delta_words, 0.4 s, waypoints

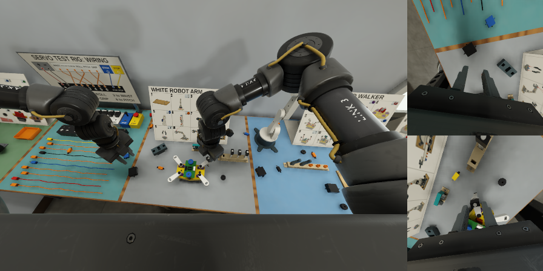R 23 555 275, -1 100 1, 63 1 -78, 30. L -325 530 256, 1 100 0, 48 0 88, 32. Base. Head 0 55. Camera 1475, 0 82 57, 100 0 0

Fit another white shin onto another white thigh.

R right 58 down 3 away 21 tipnear 1 cw 22 L right 0 B500500500
